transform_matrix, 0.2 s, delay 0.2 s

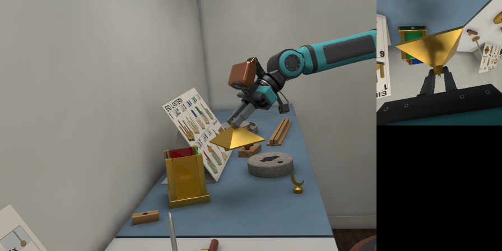R 444 521 225, 42 71 -56, -86 51 0, 21. Camera -48 1392 445, 58 -78 -21, -81 -57 -13
matrix: -0.287 -0.861 0.421 0.444 -0.484 0.509 0.712 0.521 -0.827 0.001 -0.563 0.225; gripper: 0.021

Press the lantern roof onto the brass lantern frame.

matrix: -0.409 -0.692 0.595 0.552 -0.388 0.722 0.573 0.553 -0.826 0.003 -0.564 0.242; gripper: 0.000
